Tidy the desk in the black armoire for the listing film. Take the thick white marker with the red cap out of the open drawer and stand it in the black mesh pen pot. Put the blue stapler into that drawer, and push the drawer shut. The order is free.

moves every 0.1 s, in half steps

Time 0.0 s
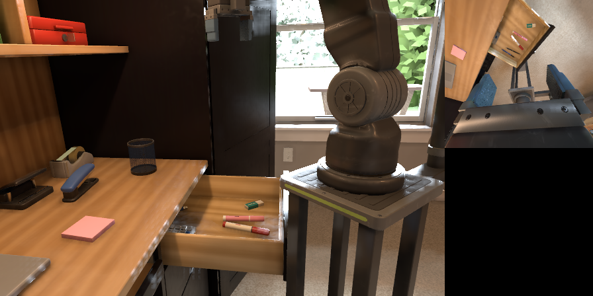C516 R506491467500600500582500557094

R500500500500500500460
R503514494500496500460
R506538486500492500460
R511564479500488500500
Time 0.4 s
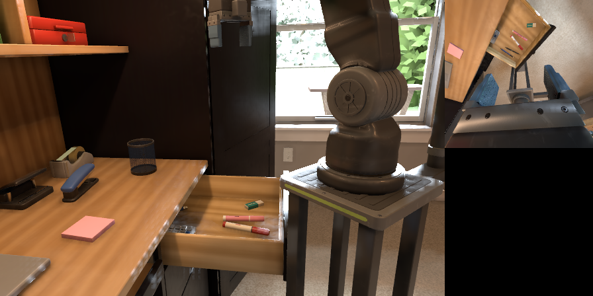C516 R506495466500600500580500559085

R514582474500484500460
R515594470500480500460
R516600467500478500460
R517602465500478500500
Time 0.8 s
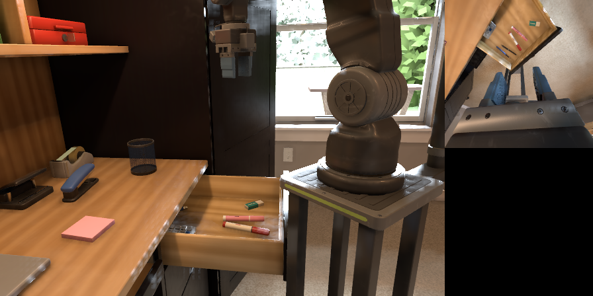C516 R510517459500600500570500571045

R517602465500480500500
R518602467500480500500
R517602468500480500500
R514604468500480500500
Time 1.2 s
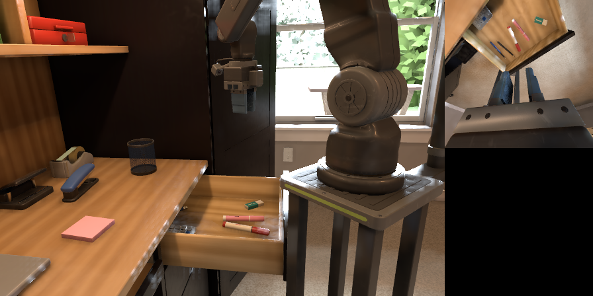C516 R513536453500600500560500580027

R511604468500480500500
R510604472500482500500
R507604475500482500500
R502606479500484500500
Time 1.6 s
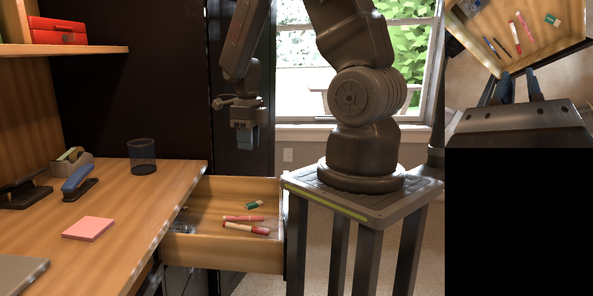C516 R515561446500600500547500588027

R496606484500486500500
R491604490500490500500
R483598496500492500500
R480584505
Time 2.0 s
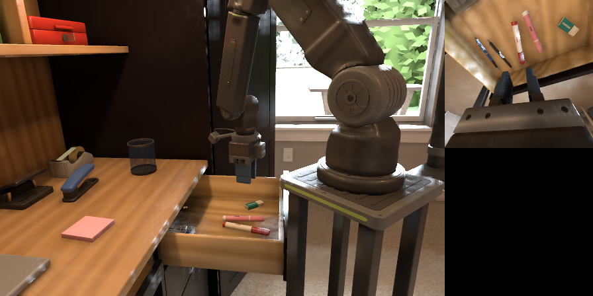C516 R513582444501600500541500591027

R480568508501498501500
R486542505
R494516503
R499502501
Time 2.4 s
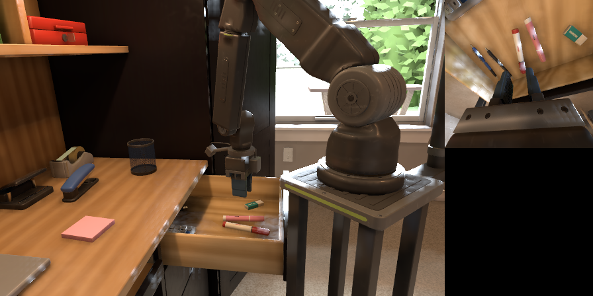C516 R511590445500600500540500591027

hold
hold
R487518507
R474538513
R465554515499498499500
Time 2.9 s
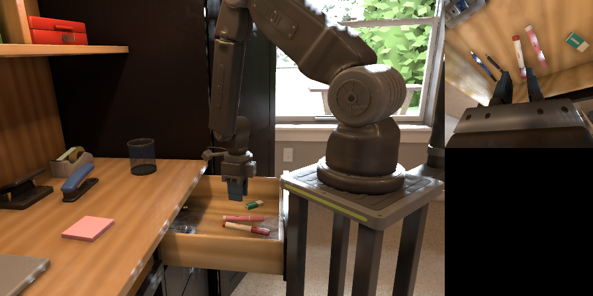C516 R507595447500600500540500591027

R465560515
R467560514
R474558513
R484552506
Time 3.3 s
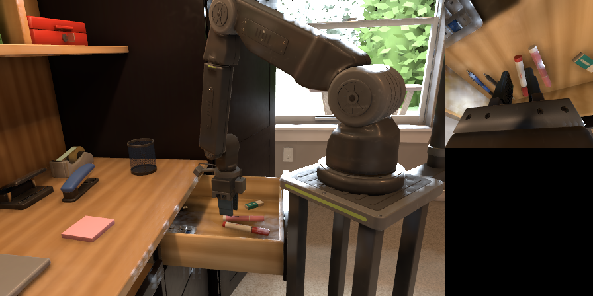C516 R501606450501600500540500592027

R493548504
R496542501
R499536501501498501500
R500530500
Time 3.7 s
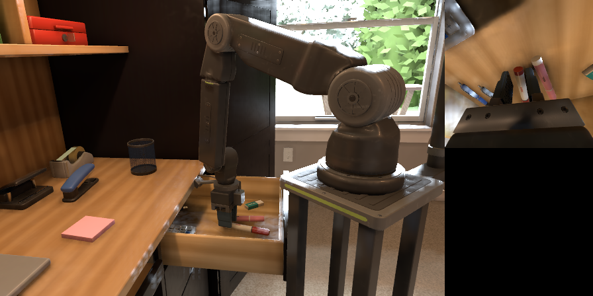C516 R500616450500600500539500592027

R500522500
R500512500
hold
hold
R500500500500500500473
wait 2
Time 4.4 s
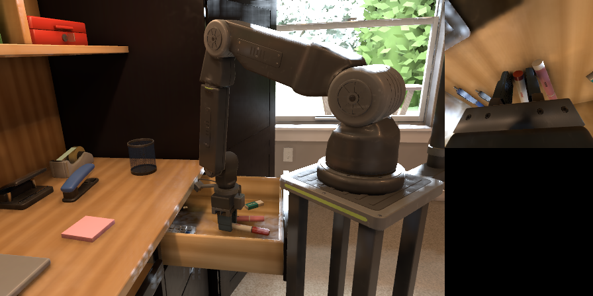C516 R500618450500600500539500592027

hold
hold
hold
hold
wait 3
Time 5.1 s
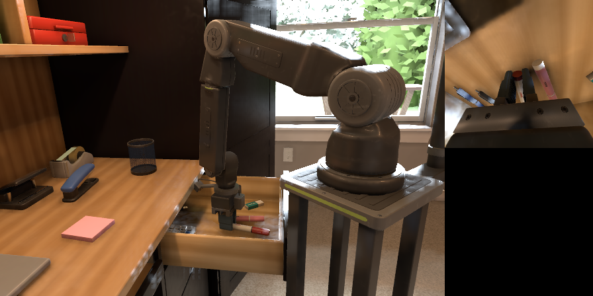C516 R500618450500600500539500592016

R501478499
R500454500
R490430507503504506500
R478418515507506510500
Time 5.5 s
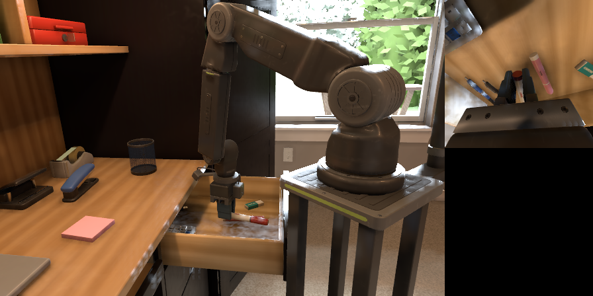C516 R499608451497600502541500591016

R468410521514508515500
R458408528518508519500
R449410533519510523500
R445412537520510525500
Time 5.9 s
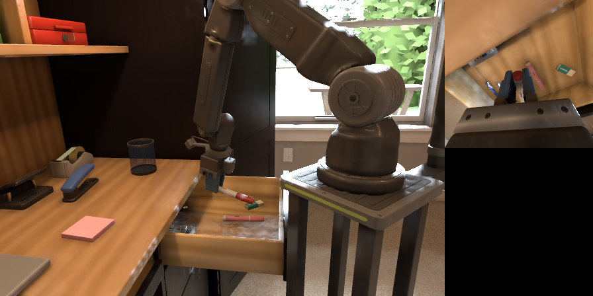C516 R489588457483598515547495588016

R442414537521510526500
R439418537523512528500
R437420538521512529500
R437420538520512528500
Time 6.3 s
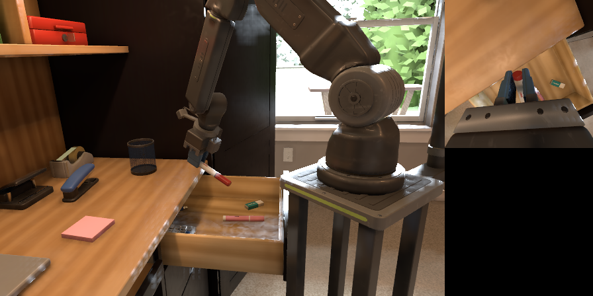C516 R479573464468590530554492583016

R437422538520510528500
R436424537523510528500
R436424537523512528500
R436424537521512526500
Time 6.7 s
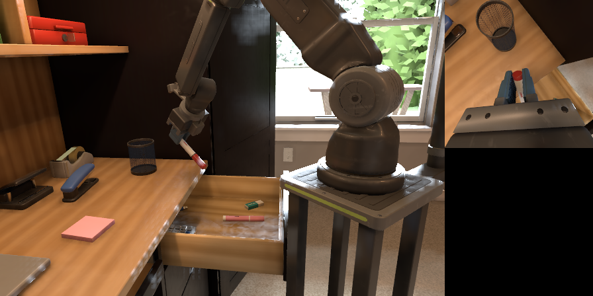C516 R464555473453574548564491576016

R438428535520512525500
R441432533520510525500
R451442529517508522500
R461454522515508516500
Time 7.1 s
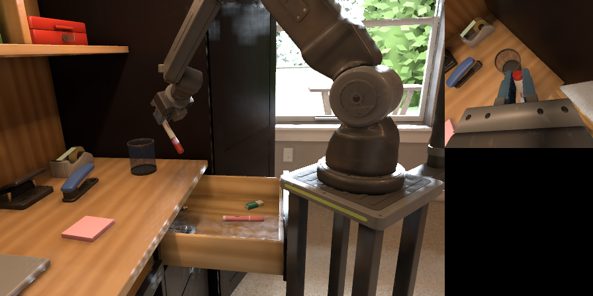C516 R453543479446560559570492571016

R477474513508506509500
hold
hold
hold
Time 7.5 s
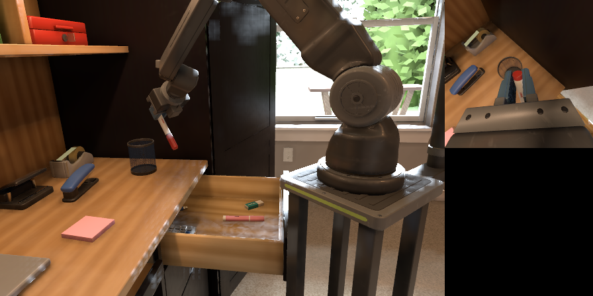C516 R450540480446556563572493569016

R484486509507502507500
R467470520512506513500
R452460528516510521500
R446458533519512523500
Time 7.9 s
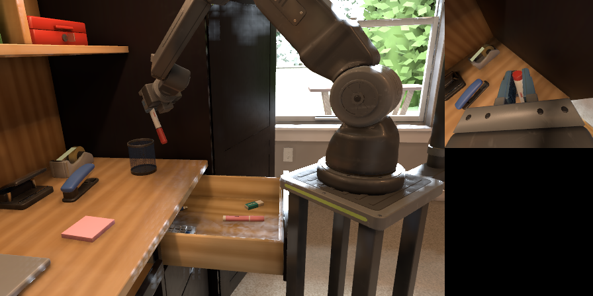C516 R443533485444544570576495565016

R443466533522514524500
R443482530522514524500
R454516523520514522500
R465546515516512518500
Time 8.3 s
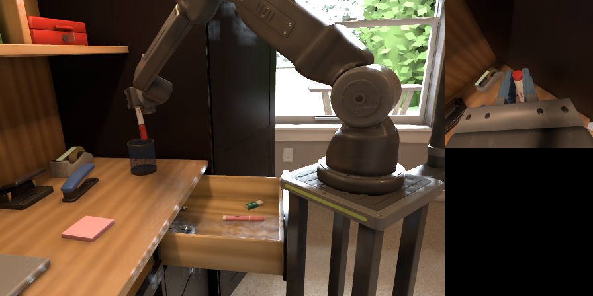C516 R433531490445526580582499557016

R483566508509508510500
R493568504504504504500
R500564500
R499556499
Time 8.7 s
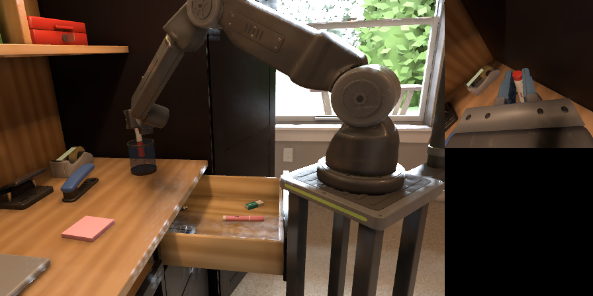C516 R431546491447519583584500554016

R500548500
R500542500
R500532500
R500524500
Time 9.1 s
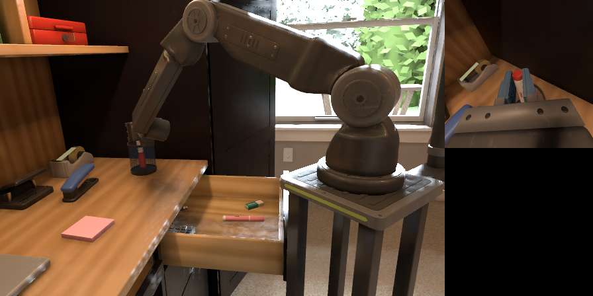C516 R431554491447519583584500554016

R500512500
hold
hold
R500500500500500500512
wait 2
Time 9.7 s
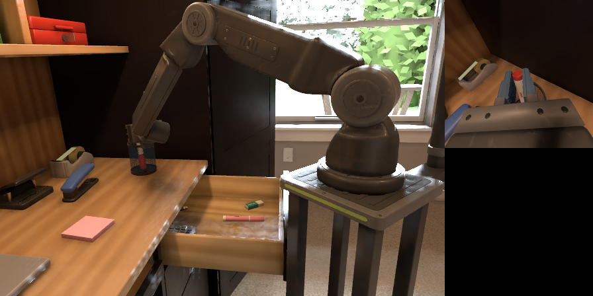C516 R431556491447519583584500554016

hold
hold
hold
hold
hold
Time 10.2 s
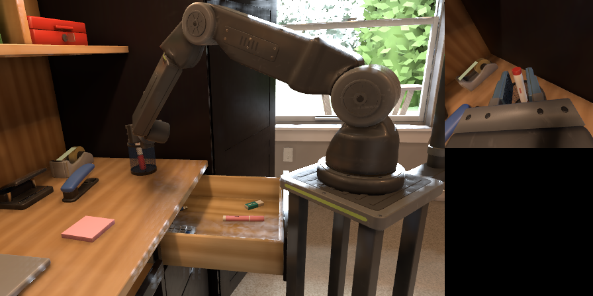C516 R431556491447519583584500554028

R512488484503500500539
R521478467500500500500
R519472456490496501500
R512476457479490503500
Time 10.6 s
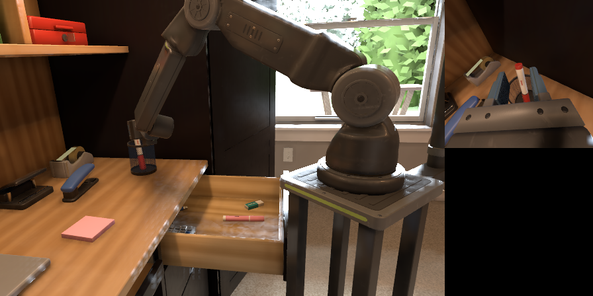C516 R434551484446523581583503555044

R502484460471488504500
R492492467467486503500
R484496471466486501500
R483498472464488503500
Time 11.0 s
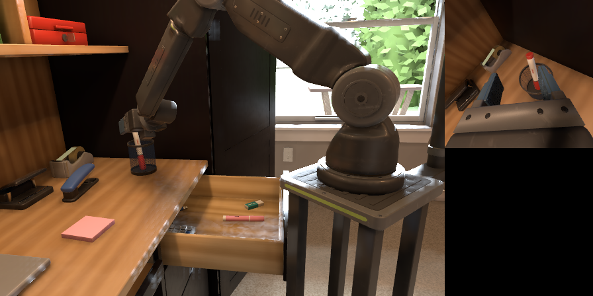C516 R432549477438539568577518561067

R480502472464490503500
R477504472463490501500
R473504473465492500500
R470506470463494498500
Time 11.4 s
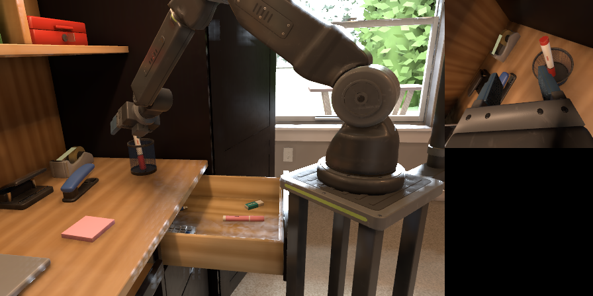C516 R427550472434554552574535558067

R467510467463496496500
R463510466463500496500
R459512461464504493500
R457512458465508491500
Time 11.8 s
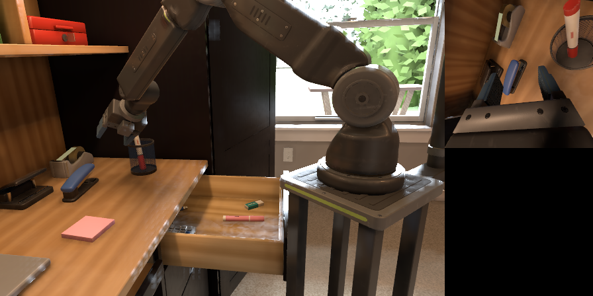C516 R419553464437569535576546547067

R454514456469512487500
R454516453471518486500
R453514451474522486500
R451514450477524483500
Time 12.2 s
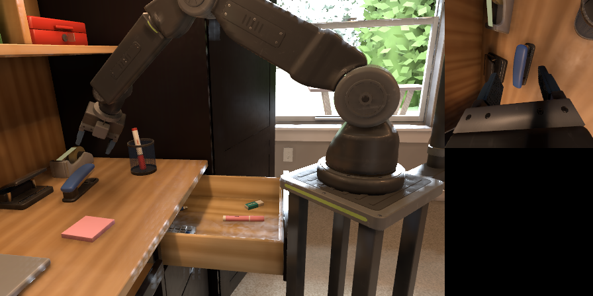C516 R411555455447580528584545530067

R453516448478524482500
R456516449481526482500
R458516449482526484500
R463514450486524485500
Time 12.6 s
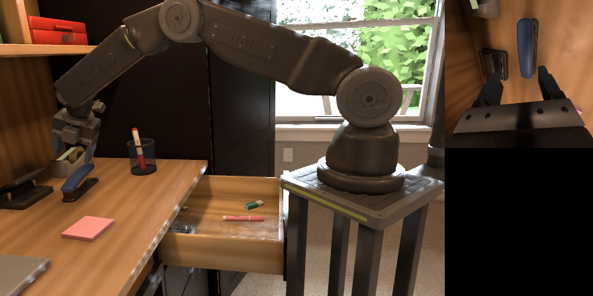C516 R400559443465590524594535505067

R469512458489520488500
R479508468492516491500
R489504483495510494500
R496502493
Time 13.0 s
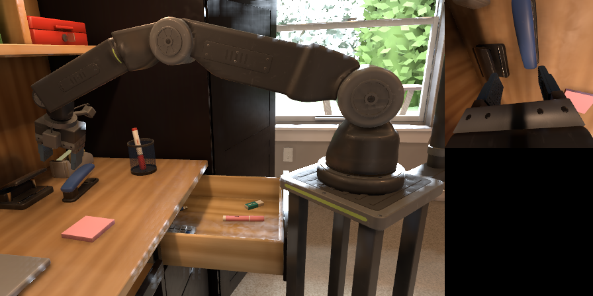C516 R397560437473594523595529493067

hold
hold
hold
R499522517
R499546531
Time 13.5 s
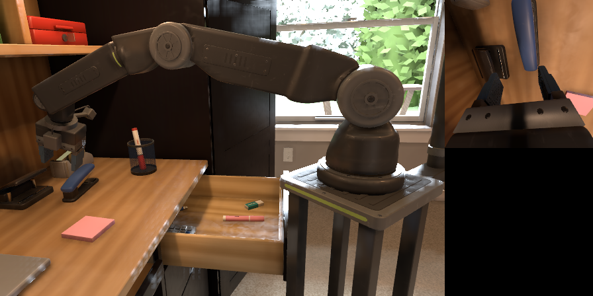C516 R397563440473594523595529493067

R501562537500502500500
R500560533
R500558524
R501552513
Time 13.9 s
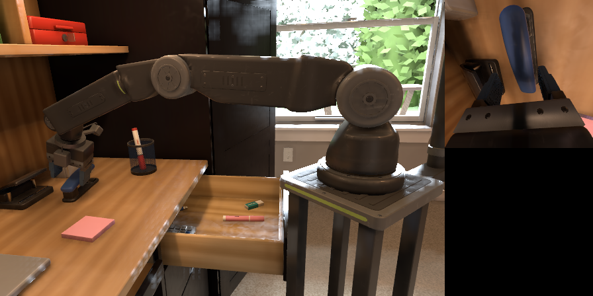C516 R397576445473594523595529493067

R501542510
R501530507
R501516504
hold
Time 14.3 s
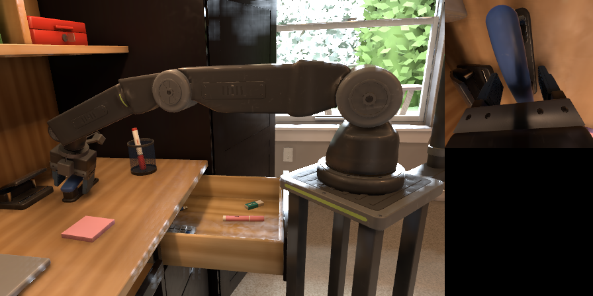C516 R397581446473593523595529493067

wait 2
R500500500500500500460
R500500500500500500460
R500500500500500500460
R500500500500500500460
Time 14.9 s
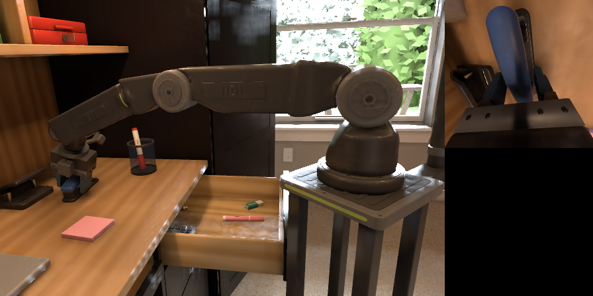C516 R397581446473593523595529493048

R500500500500500500460
R500500500500500500460
R499504499500500500490
R499504499500500500490
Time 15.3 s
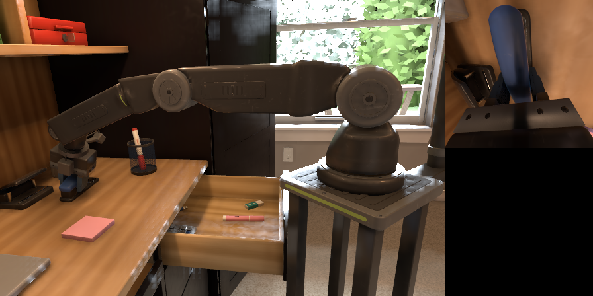C516 R397581447473594523595529493036

R499504499500500500490
hold
hold
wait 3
R501482499500502500500
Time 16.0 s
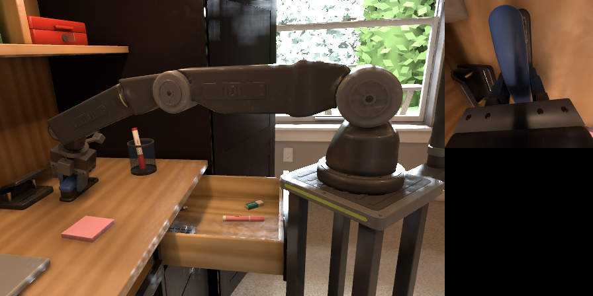C516 R397581447473594523595529493036

R506462497
R523448498500496500500
R548456499499492496500
R574466500497490494500
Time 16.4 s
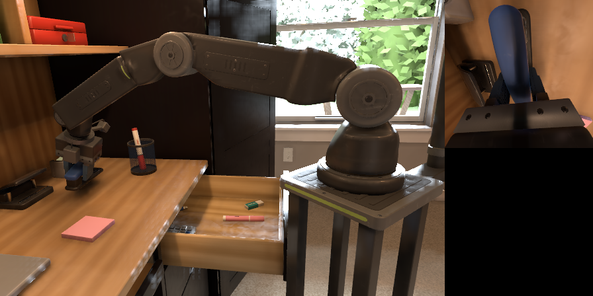C516 R402573446474594522596528495036

R591476498499488493500
R602486499500486494500
R608494496500484494500
R609498495500484494500
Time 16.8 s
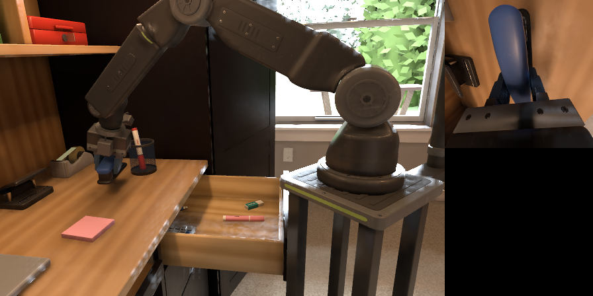C516 R425569446475595519597524506036

R609500495500486494500
R609502495500486494500
R609504495500486494500
R606504495500486494500
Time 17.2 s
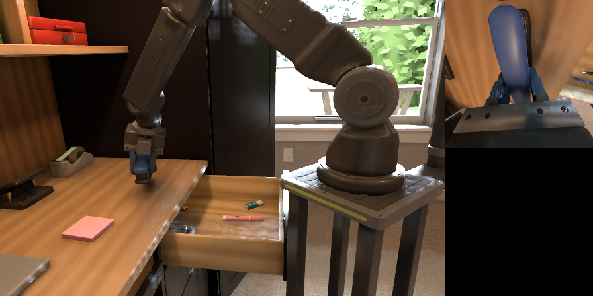C516 R448570445476596516596521516036

R606506495502484496500
R606508495503484494500
R606510495503486494500
R606512495503484494500
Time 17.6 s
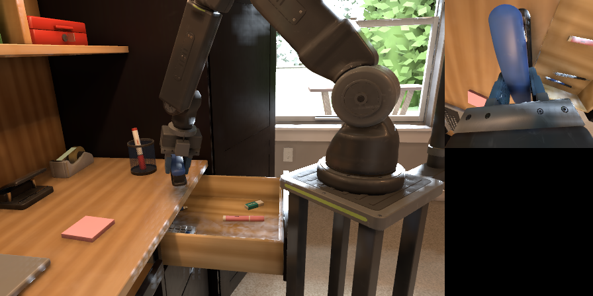C516 R470572444477596516594518528036

R606516495505484493500
R601520494505484493500
R594526496505482493500
R577530498505484493500
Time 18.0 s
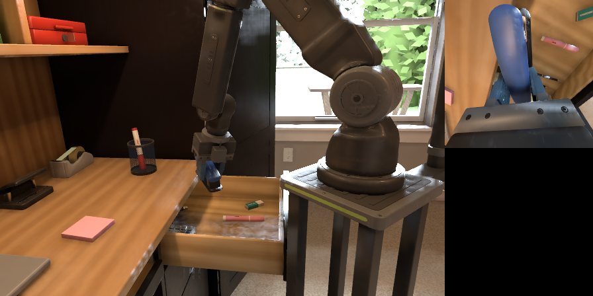C516 R491577443480597516591512540036

R557530500503486494500
R531518501502490496500
hold
hold
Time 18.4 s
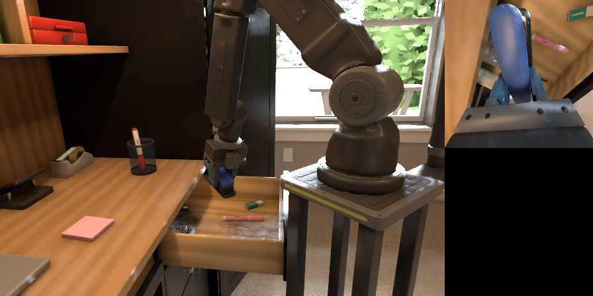C516 R496580443481597516589510545036

hold
hold
R513520502503494497500
R524544502503486494500
R522566504503480492500
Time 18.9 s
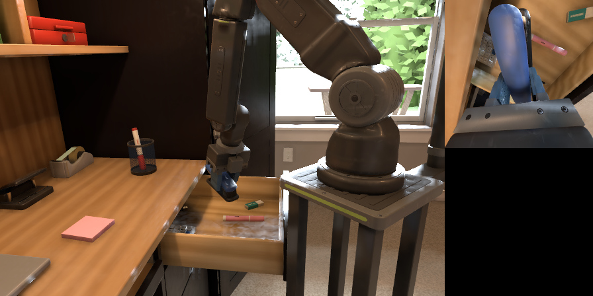C516 R498584443482597516587507549036

R515578505503476492500
R504578507503476492500
R494572505502480493500
R487562507502484496500
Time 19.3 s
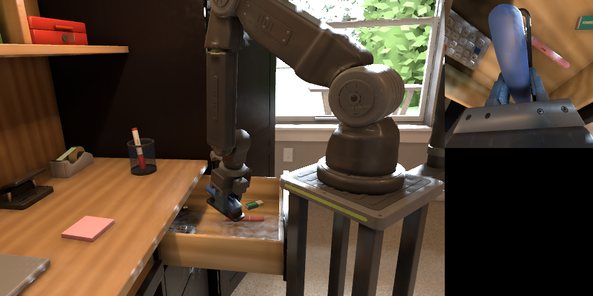C516 R500601444485598516578502563036

R487554504503488497500
R490546501501492499500
R494538500
R499530501
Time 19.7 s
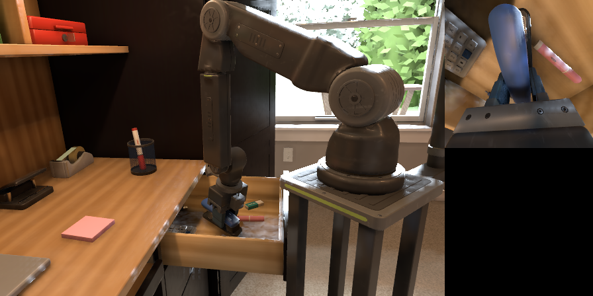C516 R498610445486598515574500568036

R499522501
R500512500
hold
hold
R501508499500500500514
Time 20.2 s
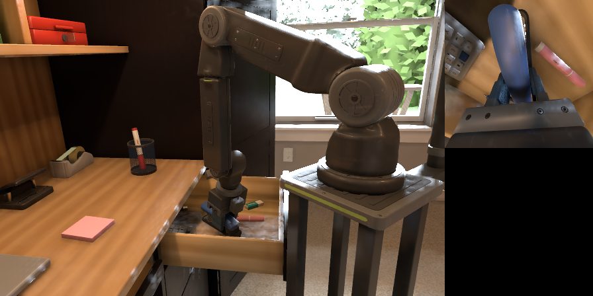C516 R497613445485598515574500568036

R500504500
hold
hold
hold
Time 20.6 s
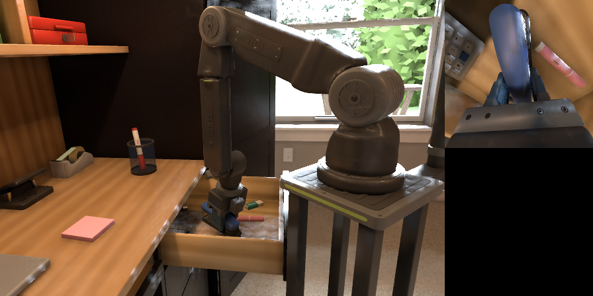C516 R497613445485598515574501568043

hold
R500498500
hold
hold
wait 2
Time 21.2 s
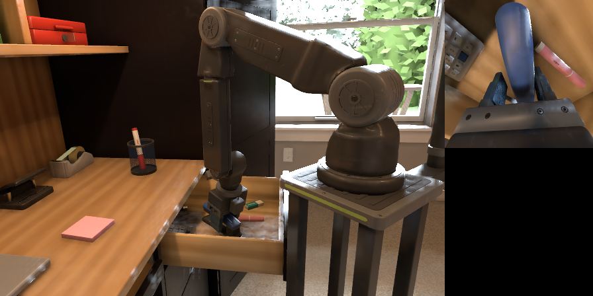C516 R497613445485598515574500568050

R501476499500500497510
R504452499
R523434501501494501500
R548430508503486503500
